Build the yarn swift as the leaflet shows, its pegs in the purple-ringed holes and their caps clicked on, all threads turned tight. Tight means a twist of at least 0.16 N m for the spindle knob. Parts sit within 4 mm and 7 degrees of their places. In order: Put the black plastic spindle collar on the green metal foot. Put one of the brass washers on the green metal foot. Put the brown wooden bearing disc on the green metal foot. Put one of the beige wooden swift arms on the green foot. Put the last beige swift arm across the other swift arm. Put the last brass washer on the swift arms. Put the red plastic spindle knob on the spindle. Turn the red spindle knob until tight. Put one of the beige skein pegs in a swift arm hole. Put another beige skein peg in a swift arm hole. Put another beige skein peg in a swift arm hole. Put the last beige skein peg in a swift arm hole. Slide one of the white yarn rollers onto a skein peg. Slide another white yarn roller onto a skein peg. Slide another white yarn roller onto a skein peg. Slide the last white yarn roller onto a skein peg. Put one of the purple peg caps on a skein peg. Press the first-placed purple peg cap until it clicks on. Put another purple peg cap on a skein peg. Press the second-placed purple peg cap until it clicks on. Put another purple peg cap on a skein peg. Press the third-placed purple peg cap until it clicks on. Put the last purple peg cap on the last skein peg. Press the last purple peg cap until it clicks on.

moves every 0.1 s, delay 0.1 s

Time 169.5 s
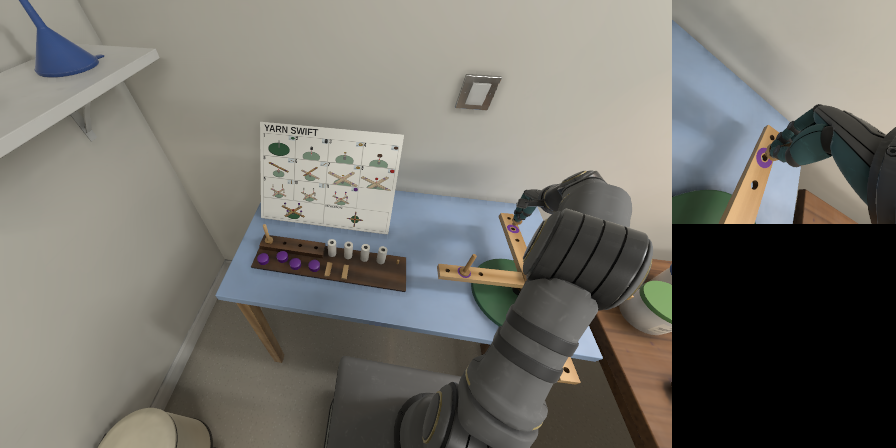C549 R624632370500600500531500595000t513533604i518541604m503548606e567559291

Ri500496499
hold
hold
hold
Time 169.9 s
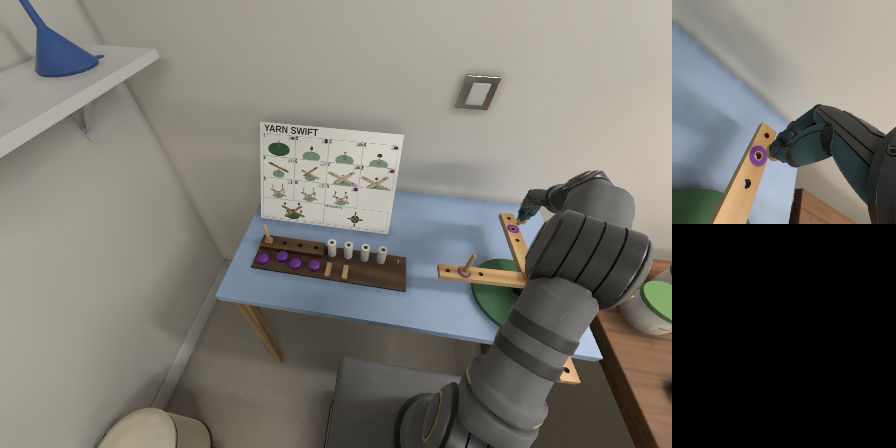C549 R626631370500600500531500595000t513533604i518541605m504548606e568560291

hold
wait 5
R498506500499500497500
R496511501499500494500
R496515501499500494500
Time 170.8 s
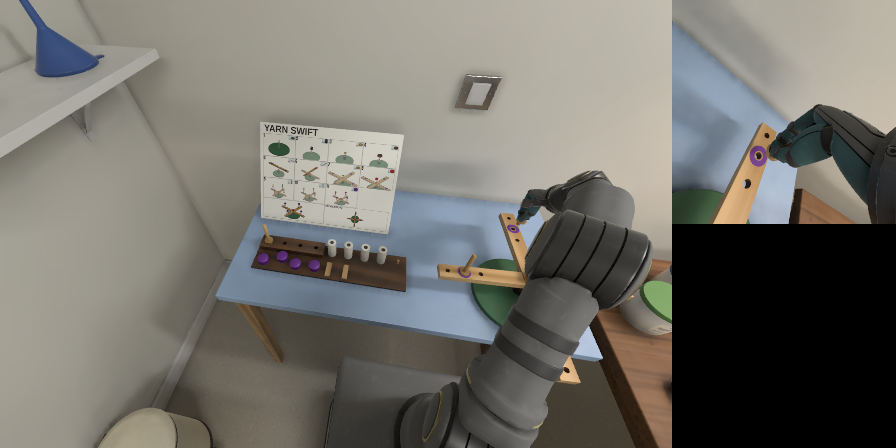C549 R626632370501600500531500595000t513533604i518541605m504548606e568560291

R497514501499500496500
R499513501498500499500
R500512502496500500500
R501513502494500500500
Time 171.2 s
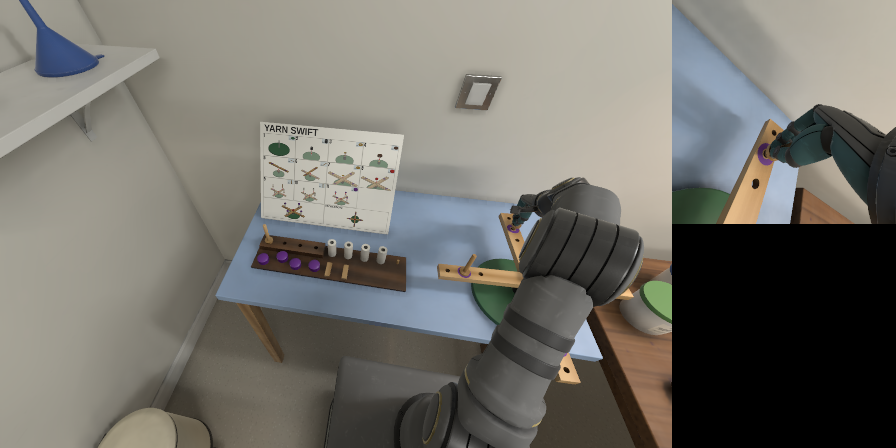C549 R625637371506600498531500595000t513533604i518541605m504548606e567561293

R500514502493500500500
R500517501495500501500
R500518500497500501500
R500519499
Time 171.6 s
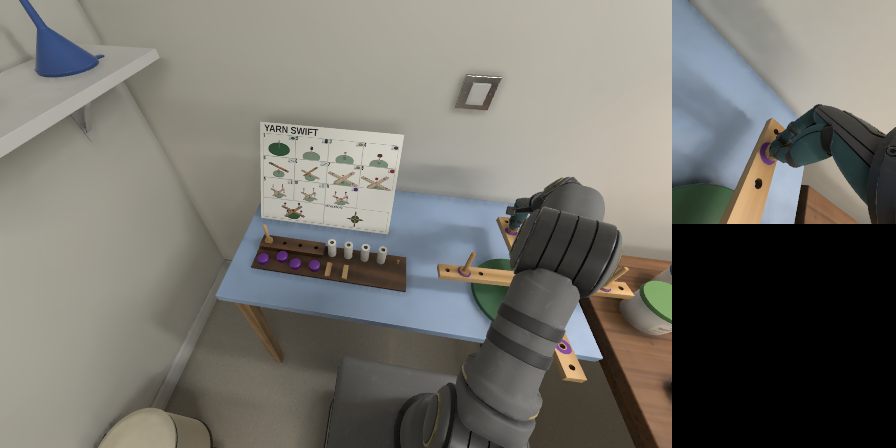C549 R625642371506599491531507595000t513533604i518541605m504548605e567564297

R500518499t500510497i499495498m500493497
R500514499t500512496i499495497
Rt501513495i499494497m500494498
hold
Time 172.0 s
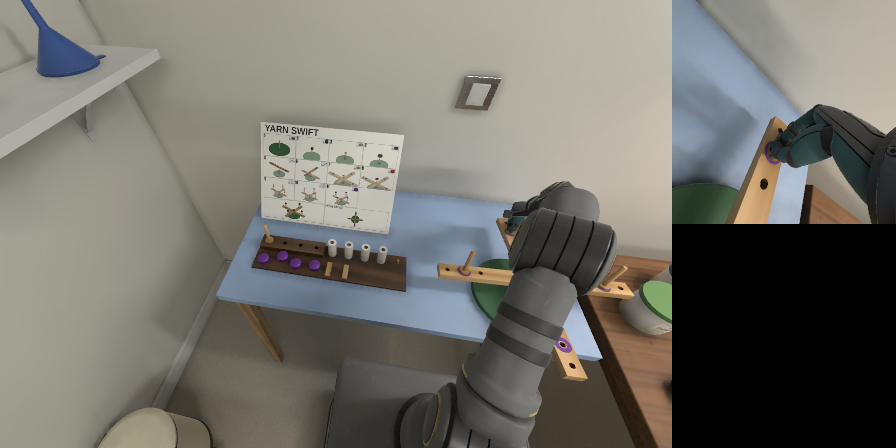C550 R620650371506599491529506596000t513533604i518541604m503548605e565571297

hold
hold
R500510500t501506498i500497499m500497499
R500506500t500500501i500499500m500499500
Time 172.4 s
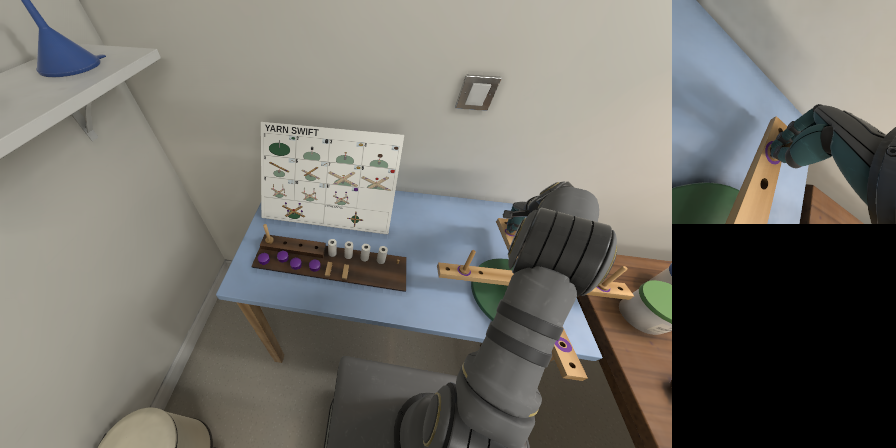C550 R620650371506599491529507596000t513533604i517541604m503548606e565571297

R500501500t500499500i500501500m500501500
R500496501t500498500i500502500m500502500
R500488501t500497500i500502500m500503500
R500478501t500497500i500503500m500503500
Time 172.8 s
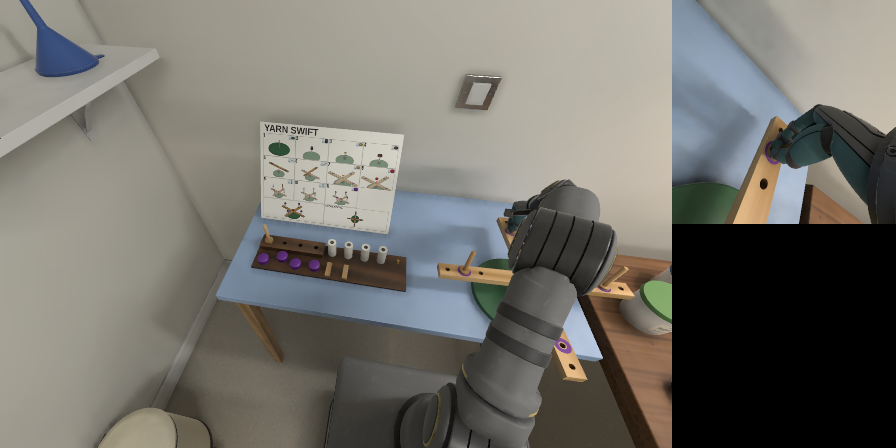C549 R625643371505599490531508595002t513532604i518542605m503550605e568565297

R500471500500500500500t500490500i500512500m500508500e492493497
R500468500t500489500i500515501m501510500
R500468500i500513501m501507500
R500468500
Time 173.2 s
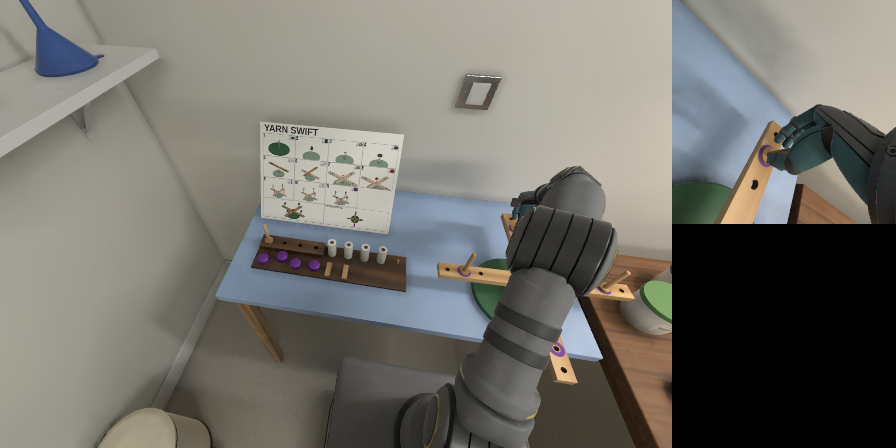C549 R625634371505599490531507595022t512522604i518555605m503558605e565563296

R495467500500499500500i500503500
R485468500500498500500
R466477500500495500500
R448489500500493501500
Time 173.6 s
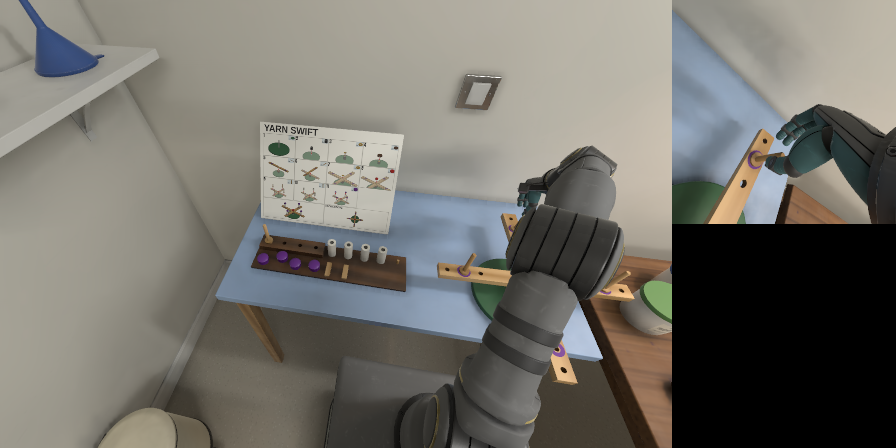C549 R622623371506599491529507595027t512520604i518559605m504560605e563560294

R436499500500490501500
R431503500500489501500
R430505500500488501500
R430505500500487502500
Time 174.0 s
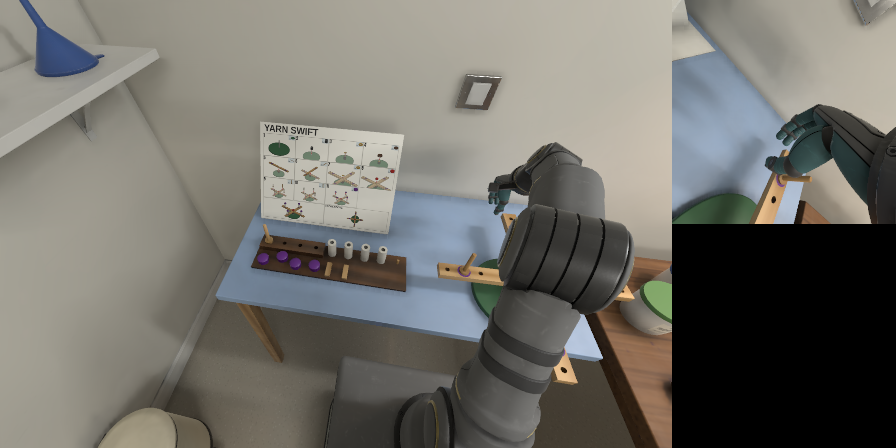C549 R600622371506599492518507598028t512519604i518559605m504560605e555553287

R431505500500486502500
R431505500500485502500
R431505500501484502500
R430505500501484502500
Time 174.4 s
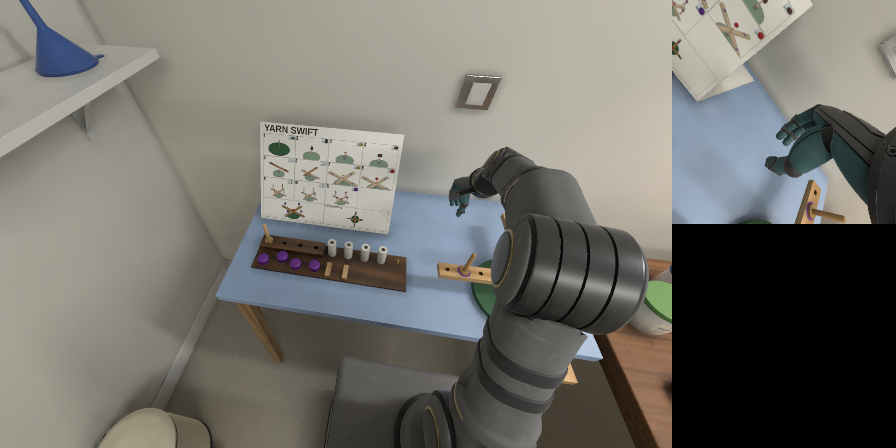C550 R576622369506600493500507600028t512519604i518559605m504560605e550548278

R430505500501484502500
R430505500500483502500
R431505500500483502500
R431505499500483502500
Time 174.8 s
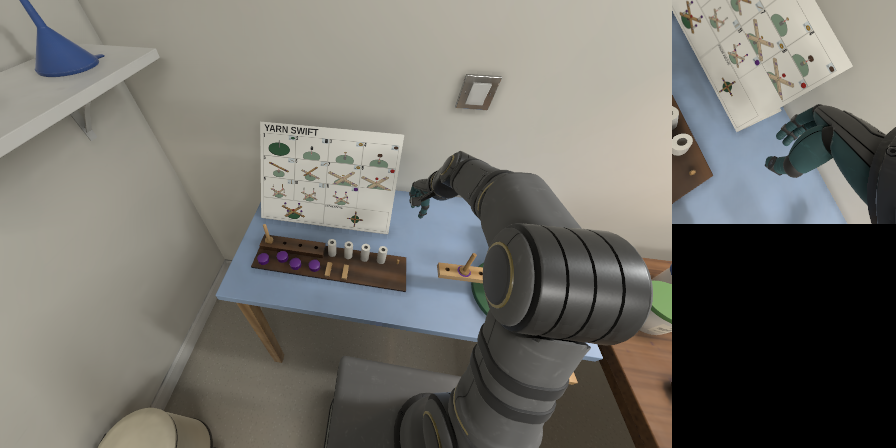C550 R551624369505600495481506598028t512519604i518559605m504560605e546546275

R431505500501483502500
R431505500501483502500
R431505500501483502500
R431504500501483502500
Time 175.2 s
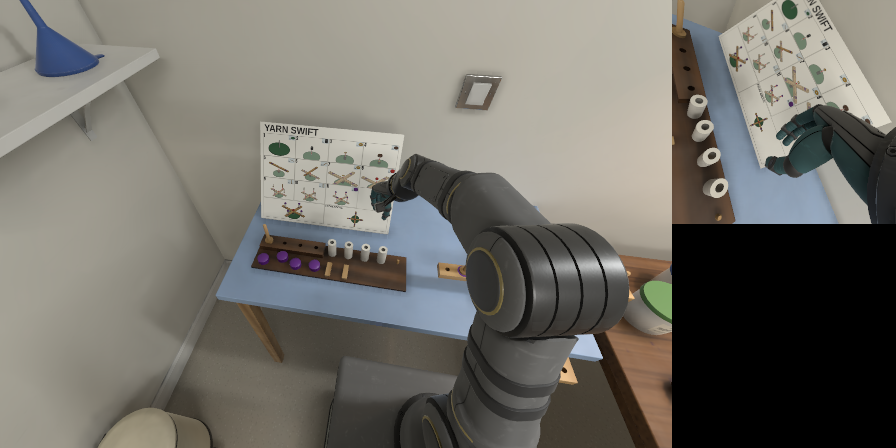C550 R527626369504600497461505592028t512519604i518559605m504560605e543546276

R431505500501483502500e484507512
R431505500501484502500
R431505500500485502500
R431505500500485502500
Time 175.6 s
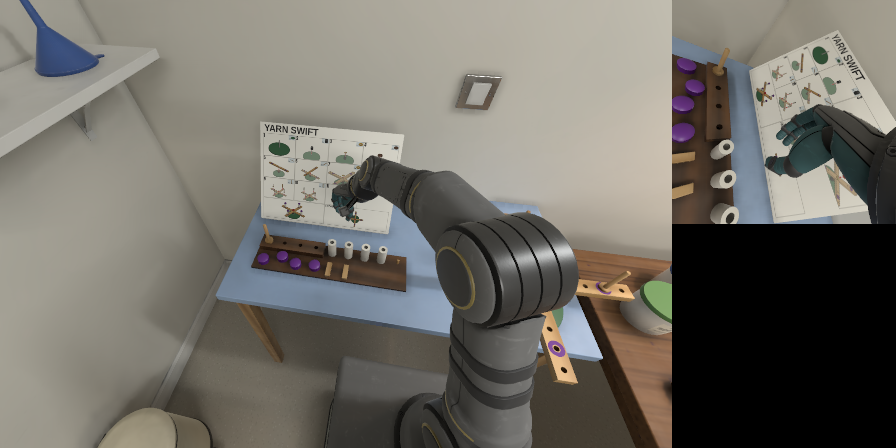C550 R500628369503600498442503581028t512519604i518559605m504560605e536549281

R431505500501486502500
R431505500501487502500
R431505499501488502500
R433506499501489502500
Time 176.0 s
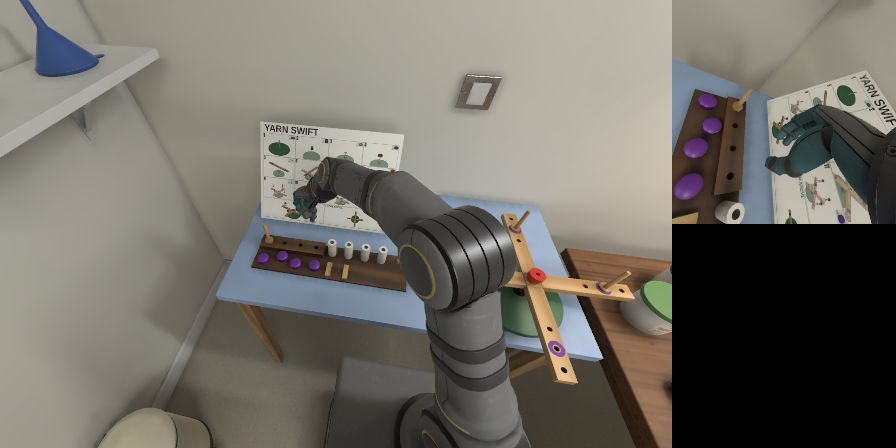C550 R476630369501600499429502571028t512519604i518559605m504560605e529555287

R439507499501491502500
R447507500501493501500
R459507500
R469508500
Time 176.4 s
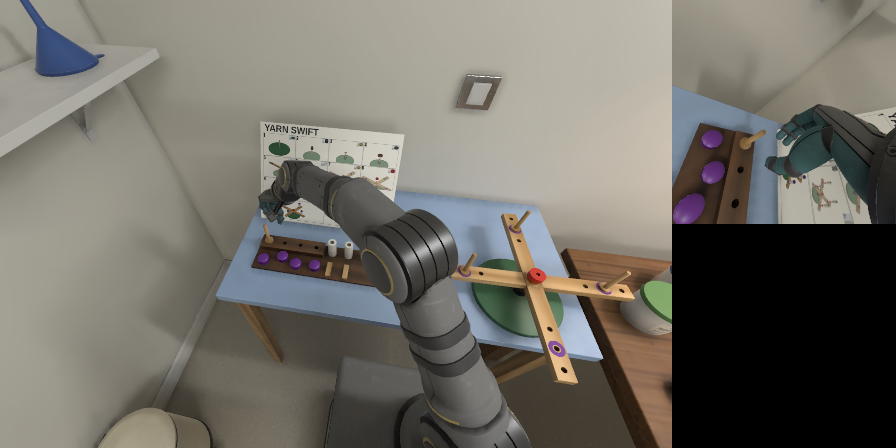C550 R456632369501600500423501564028t512519604i518559605m504560605e520563292

R481508500
R490507500
R496505500
hold
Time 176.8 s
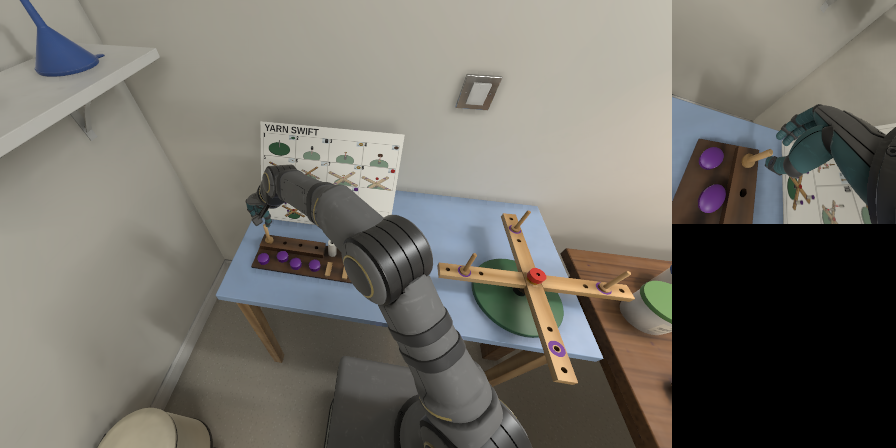C550 R451635369500600500423500564028t512519604i518559605m504560605e517565293

hold
R501500500
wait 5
R502499500
hold
hold
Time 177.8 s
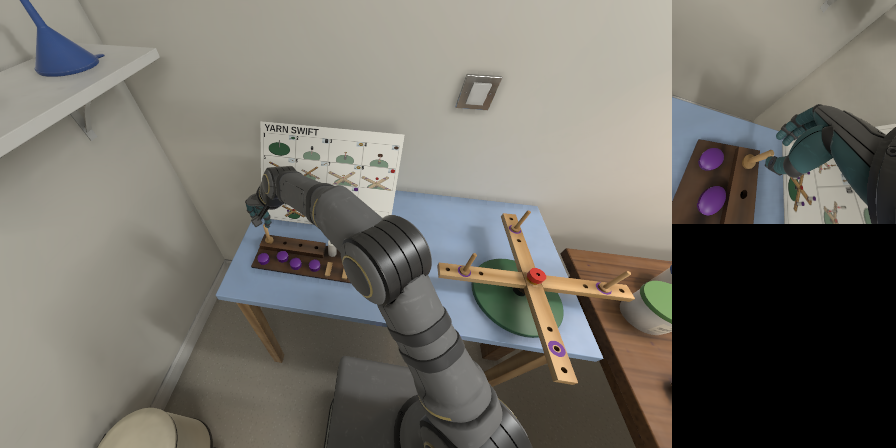C550 R451635369500600500423500564028t512519604i518559605m504560605e517566293

hold
R502511501t500502500i500497500m500497500
R502525501t500503500i500498500m500499500
R503540501t501507499i500495499m500497499
R502546500t500500501i500499500m500499500
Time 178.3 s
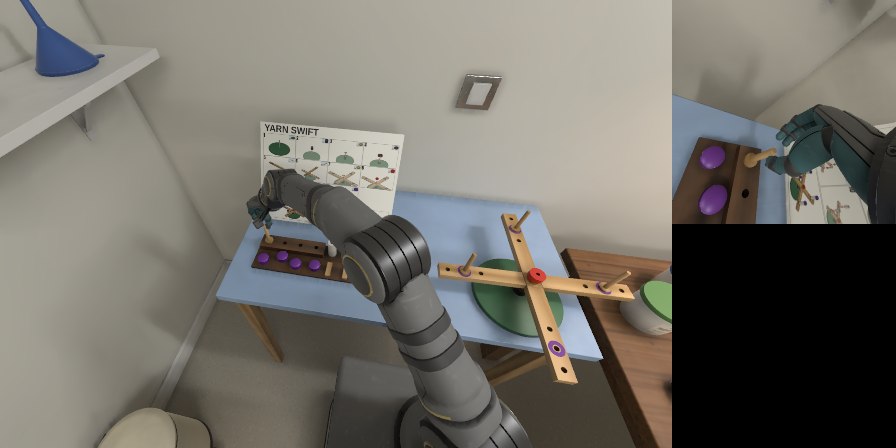C550 R451640369500600500423500564024t513521604i518557605m504558605e516568295

R502541500t500504499i500496499m500497499
R501530500t500499500i500500501m500498500
R501516500t500504499i500498500
Rt500499500i500501500
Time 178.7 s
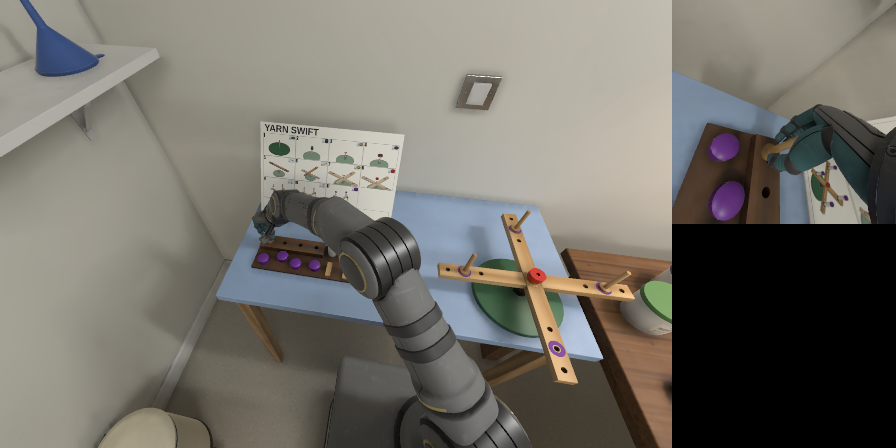C550 R451653369500600500423500564018t513524604i518554605m504556605e516572297

Rt500499501i500501500
hold
hold
Rt500502500i500497500m500498500
Rt500506500i500495500m500496500
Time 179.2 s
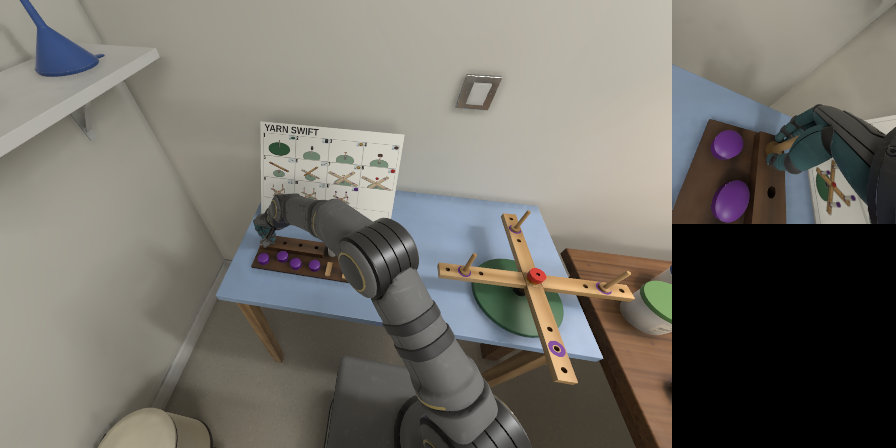C550 R451655369500600500423500564020t513523605i518556605m504555605e515573298

Ri500495500m500496500
Rt500505500i500495500m500495500
Rt500505500i500494500m500495500
Rt500505500i500494500m500495500
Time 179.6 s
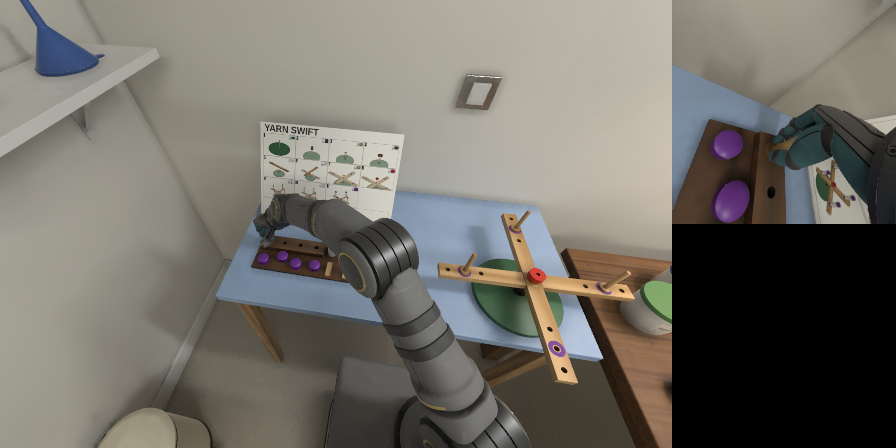C550 R451655369500600500423500564007t513530605i518549606m504549605e515573298

Rt500505500i500494500m500495500
Rt500502499i500498499m500499500
Rt500507497i499495498m500499499
Rt501512495i499493496m500497498
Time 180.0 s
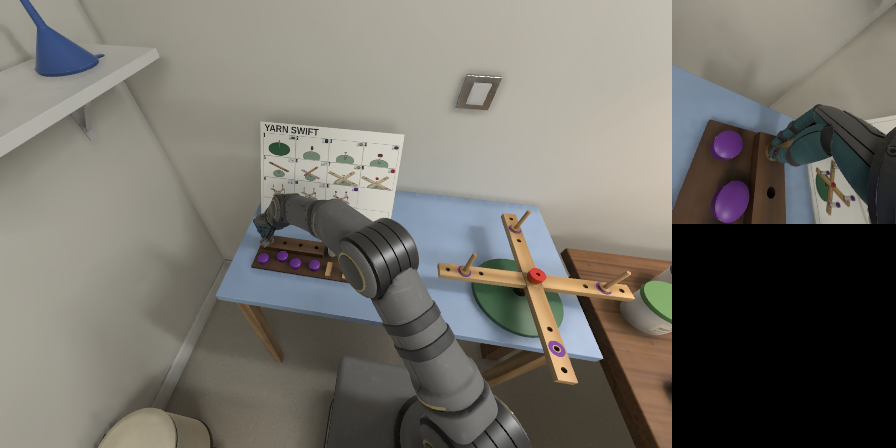C550 R451655369500600500423500564003t513531605i518546606m503548606e515573298

R501498500t501515494i499491496m500496497
R501490500t502513495
R503480501m501494498
R512472504500501500500i500494498m501494498
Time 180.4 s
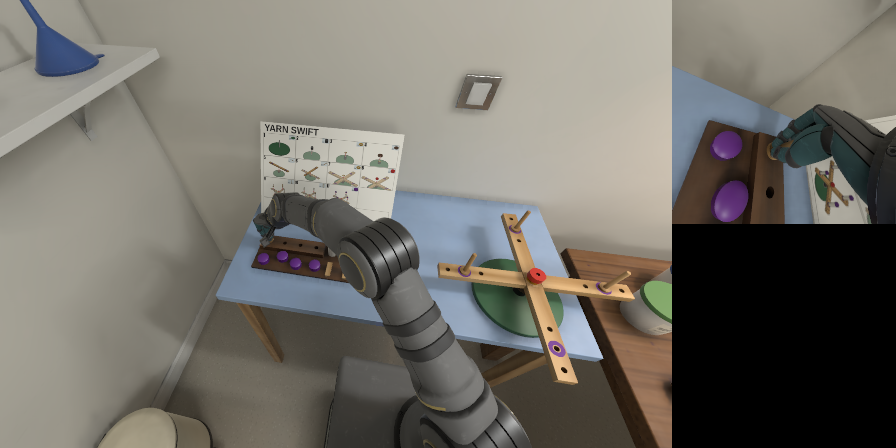C550 R451652369500600500423500564000t513534604i517543604m503548605e516571297

R524470508500502500500m501493497
R541475513500504500500e520481496
R555483517500505500500e525482498
R564490518499507500500
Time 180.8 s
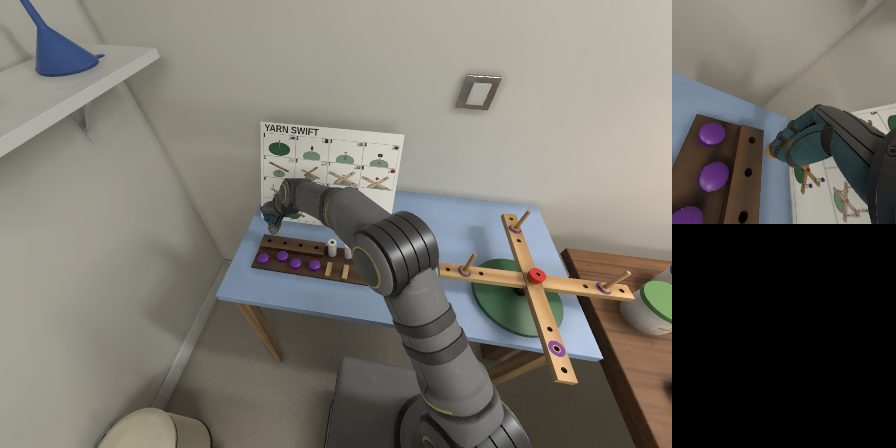C550 R463643373500600500426500567000t514534604i518542604m504548606e522565296

R568493518499508500500t500506498i499497498m500495497
R569494515500509500500
R569494513500509500500m500494497
R570493511500509500500i499497499
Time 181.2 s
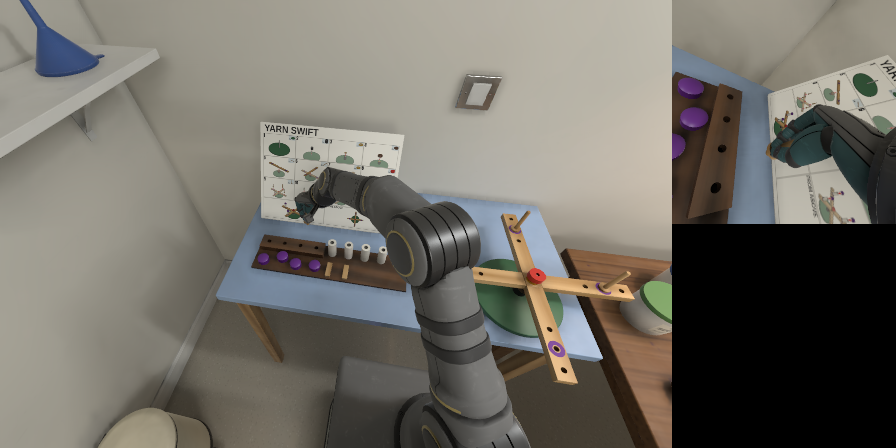C550 R483642378500600500432500573000t513534604i518542604m503549605e530562296

R570493508500510500500
R570494505500511500500
R570494502500511500500
R570493499500512500500
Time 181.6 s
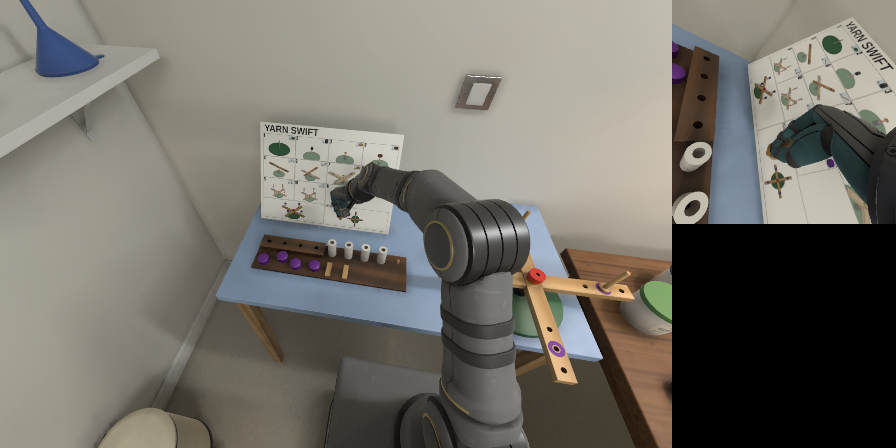C550 R510639381500600500442500582000t513534604i517542604m503549605e542557293

R570493495500512500500
R570493491500512500500
R569493487499512500500
R568493483499513499500
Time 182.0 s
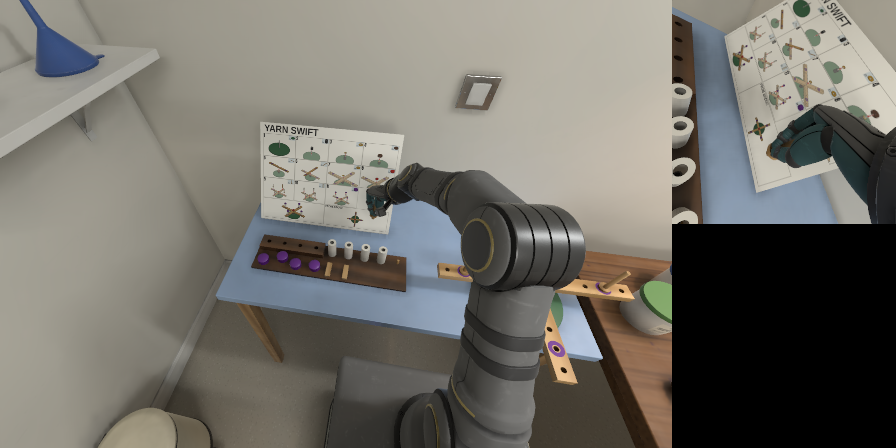C550 R534637378499600500455499589000t513534604i517542604m503549605e550553288

R566493479500513499500
R565493474500513500500
R563493470500513500500
R561493465499513500500
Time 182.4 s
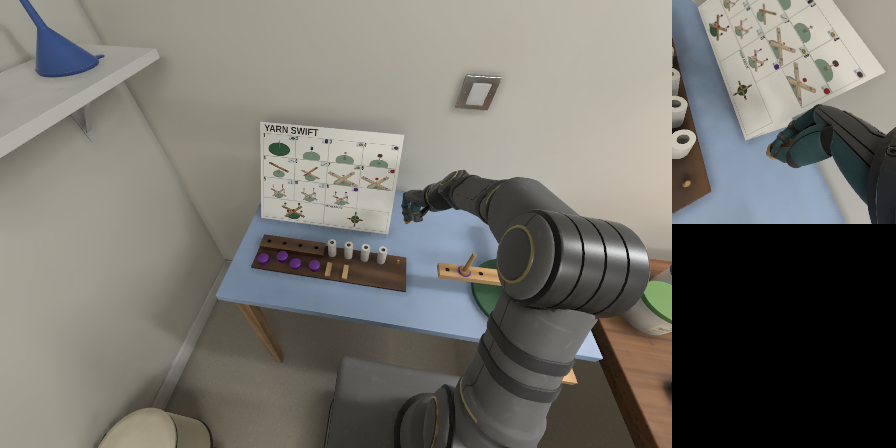C550 R554635371500600500467500594000t513534604i517542604m503549605e554550282

R558493462499512500500
R556493458499512500500
R553493455500512500500t500507498i500495498
R550493452500512499500t500508498m501493497
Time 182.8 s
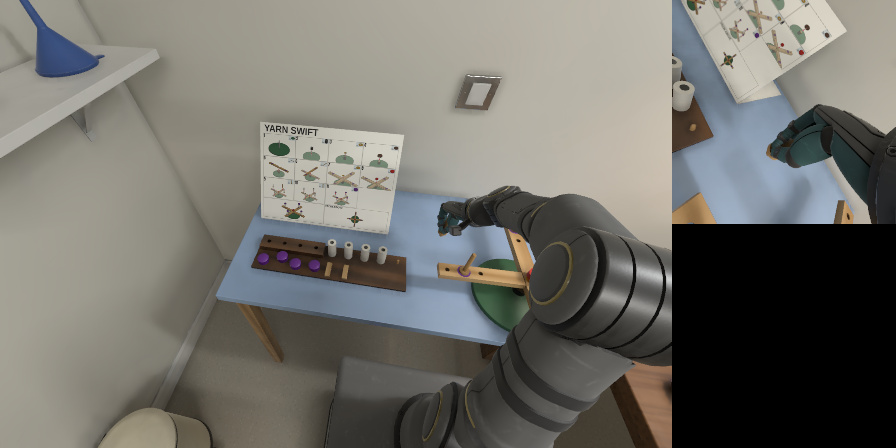C549 R574634361500600500483500598000t513534604i517542604m503549605e555547275

R547494449500512500500t500509497i500494498
R544494447499511500500t501510496i499495498
R541494445499511500500
R539494443499510500500m501492497
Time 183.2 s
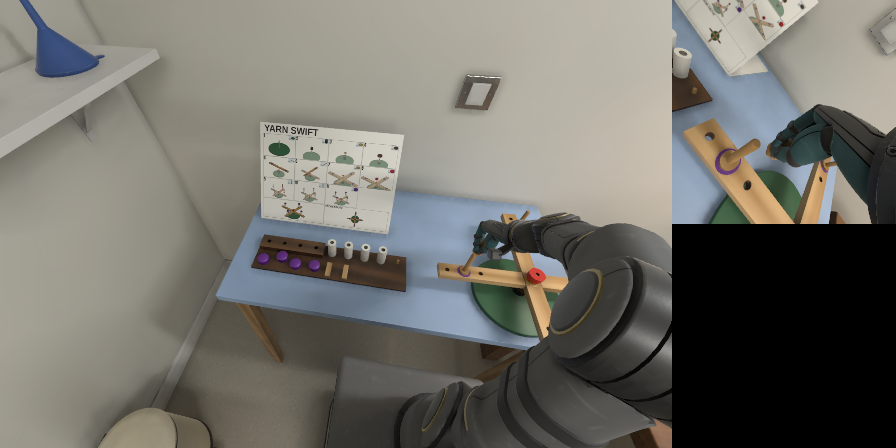C549 R590632343500600500497500600000t513534604i518541604m503548605e553545265

R536494441499510500500
R534494440500510500500
R532495439500509500500
R530496438499508500500
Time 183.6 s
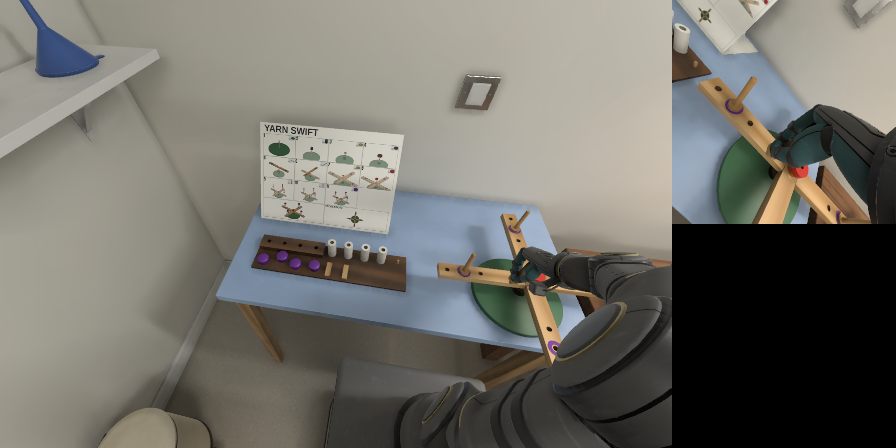C549 R602630322500600501509499600000t512534604i517541604m503548606e549543257

R527497438499507500500
R523499443499506500500
R519500451499504500500
R515502462499503500500
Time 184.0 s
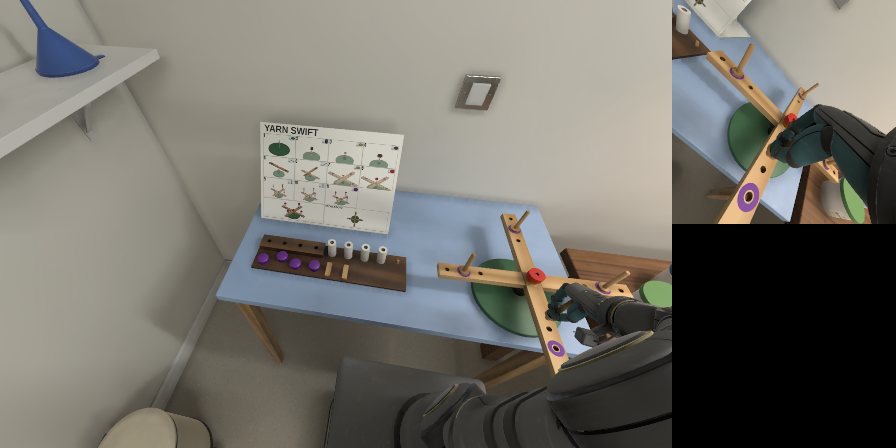C549 R611629301500600501517499598000t512534604i517541604m503548606e546543253

R511504472
R507505482
R504505490
R502504496
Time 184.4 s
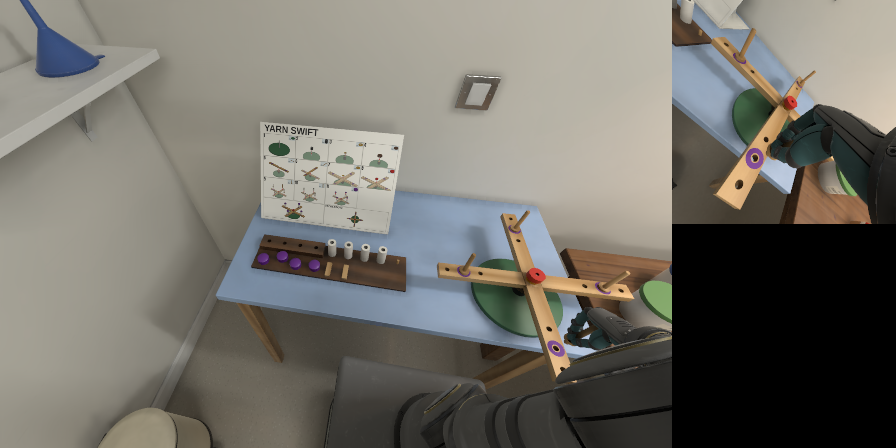C549 R615630292500600500519500598000t512534604i517541604m503548606e547543252

hold
hold
hold
R500500501
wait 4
R500501501
Rt502510497m500491495
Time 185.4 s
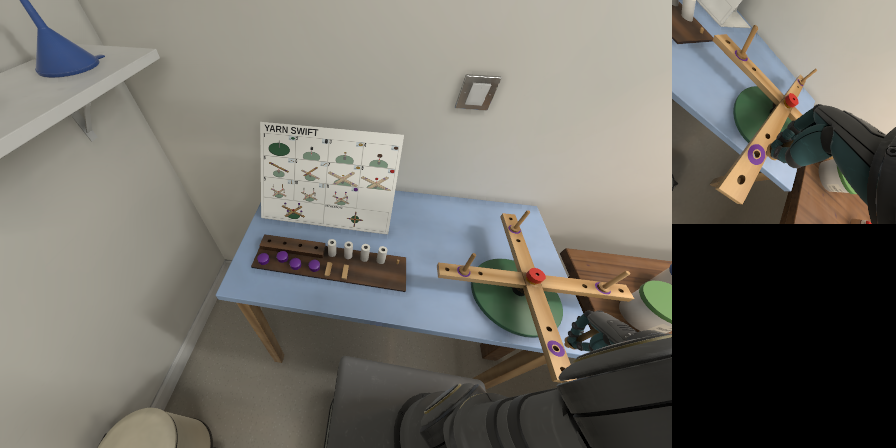C549 R615631291500600500519500598000t512534604i517541604m503548606e548543253

hold
R500500501
Rt501507498i500498499m501494497
hold
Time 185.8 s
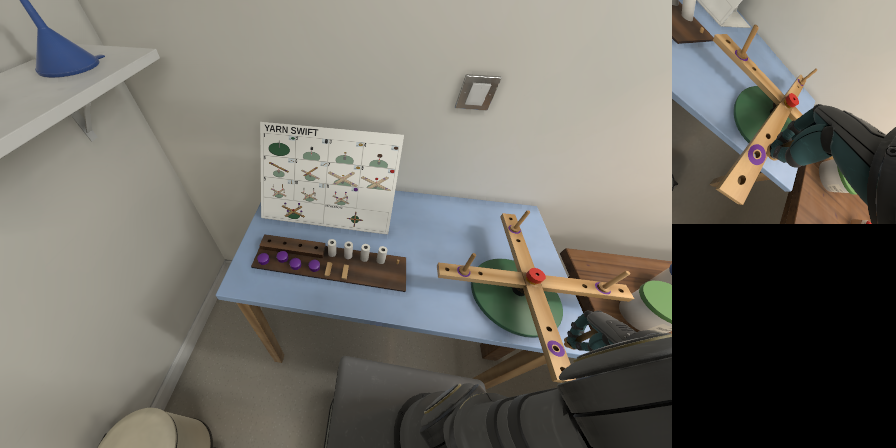C549 R615631291500600500519500598000t513533604i517541604m502548605e548543253

R500501501
R497505501501500498500
R494510500502500497500
R494513500
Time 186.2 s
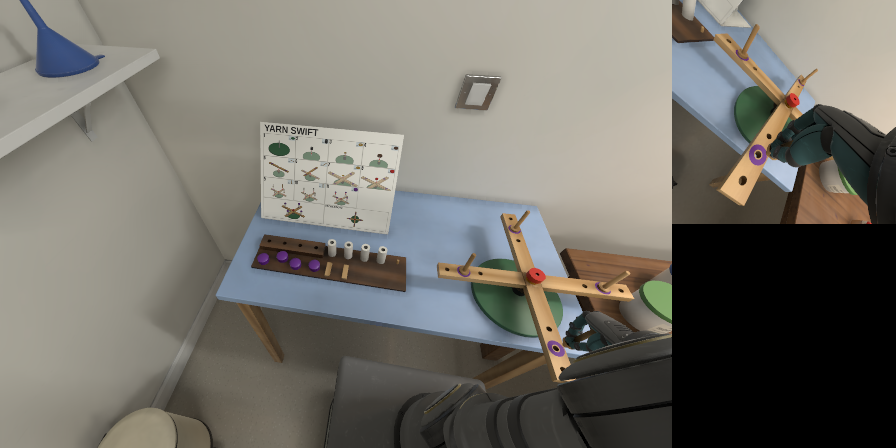C549 R614633291502600501519499598000t513533604i518542604m503548605e547543252

R496514500
R498514500502500499500
R499513499504500499500
R499513498506500499500
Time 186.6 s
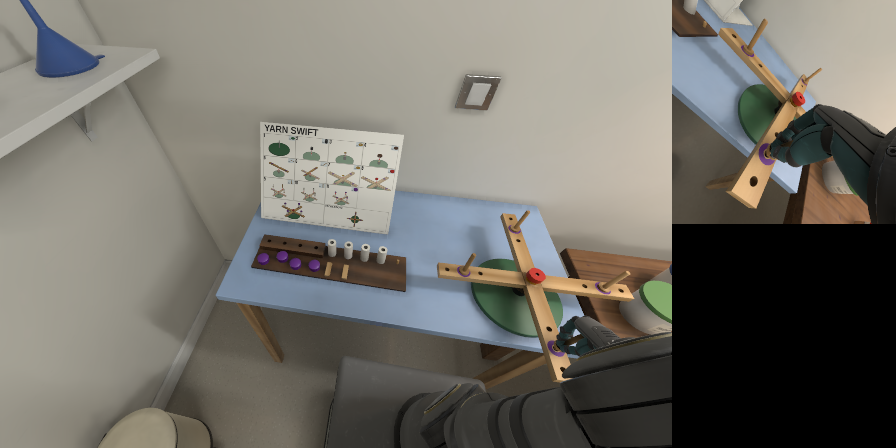C549 R613637291503600503519497598000t513533604i518542604m503548605e548543253

R500514498506500499500
R500516499505500499500
R501517500
R501516501
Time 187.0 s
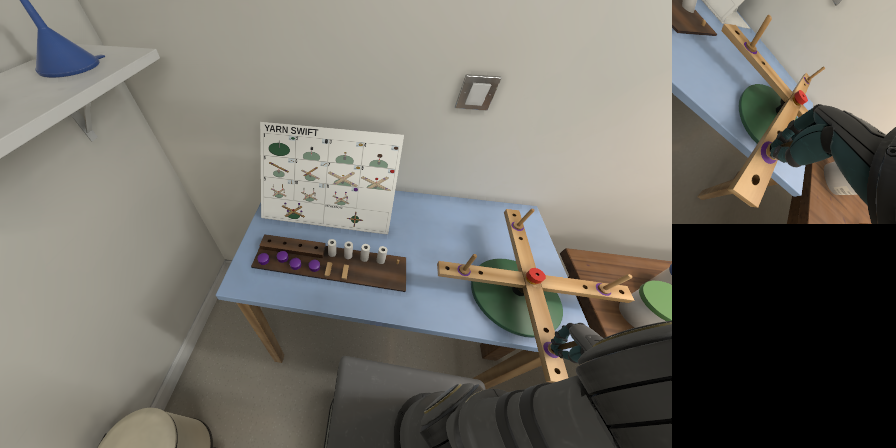C549 R613642290504599510519490598000t513533604i518542604m503548605e552543255

R500515502t500509497i499496498m501493497
Rt500510497i499495498
R499509501t502513495m501495498
Rt502513495
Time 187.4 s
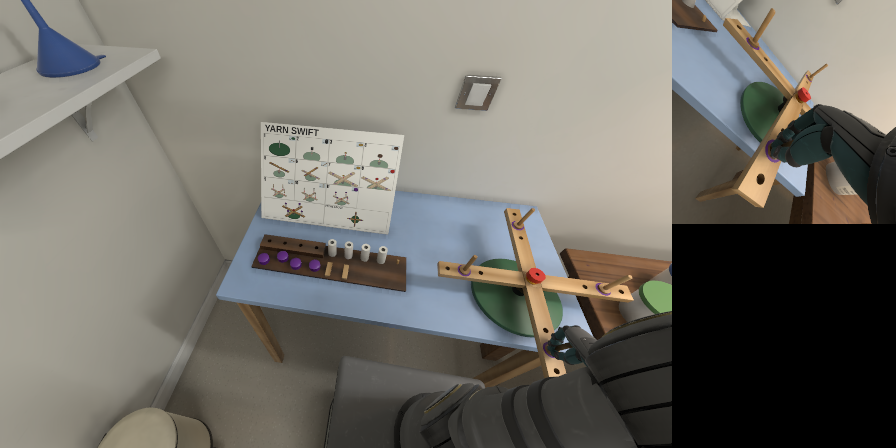C550 R610650290505599510517489598000t512534604i517542604m503549605e553549255

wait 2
R500504501t501506498i500497499m501497499
R500501501t500499500i500499500m500499500
R500498501i500501500m500501500
R500494501t500498500i500502500m500502500
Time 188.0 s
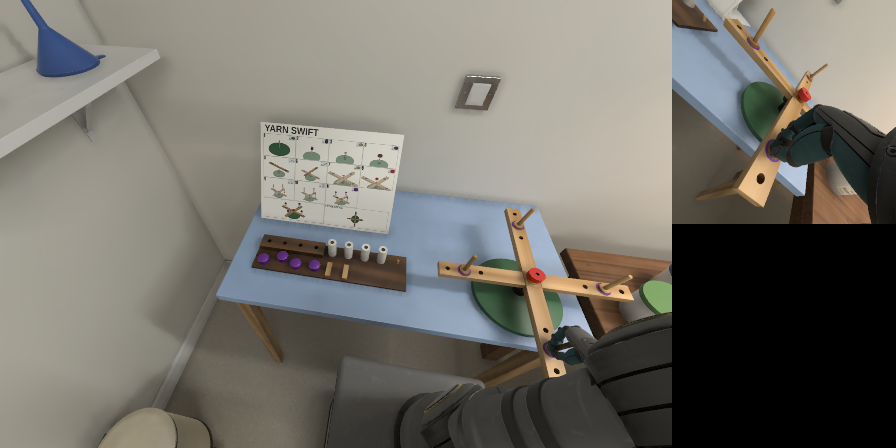C550 R610650290505599510517489598000t513534604i517542604m503549605e553549255

R500486500t500498500i500504500m500503500
R500478500t500497500i500504500m500503500
R500472500t500491500i500513501m500508500
R500469501t500486500i500521500m501514499
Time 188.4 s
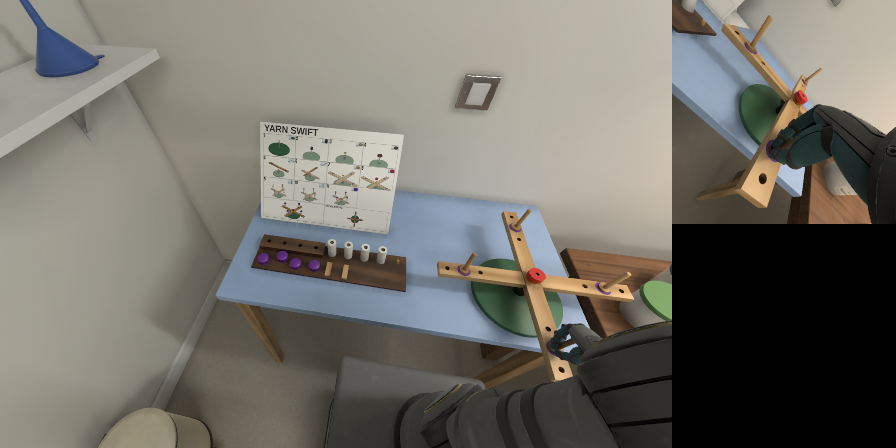C549 R613640290505599510519489598005t512531604i517544604m502553605e552543254

R501468501i500519500m501513499
R501468501i500508500m501505500
R499466505500499500500m500498500
R496465511500497500500i500498501m500496501
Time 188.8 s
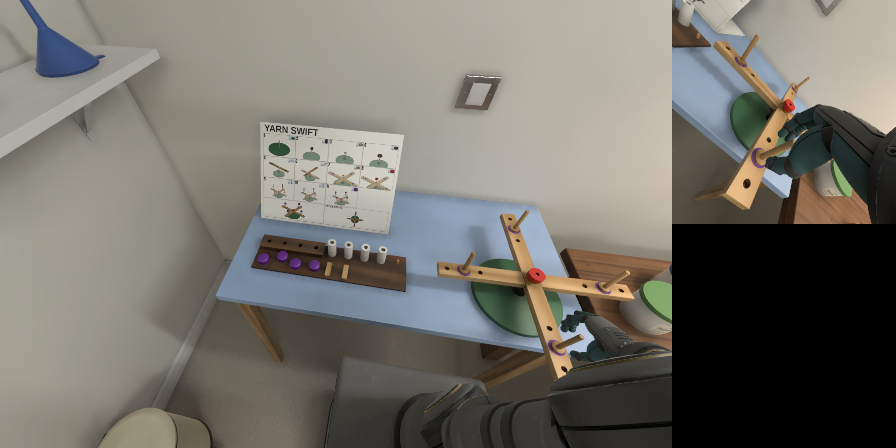C549 R613628290505599510519489598034t512518604i518564605m503566605e542543249

R489469528500495500500t501499500
R482476544499492500500
R475486556499489501500i500499500m500499500
R470494561498487500500
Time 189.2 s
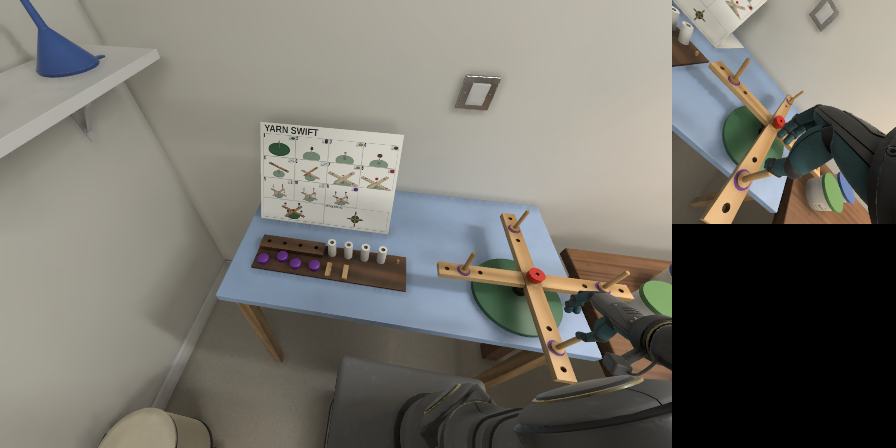C549 R609618301504599509512490599033t513517604i518562605m503562606e538544247

R465500561499486500500
R461501559499485500500
R457502556499484500500
R455502553498483500500
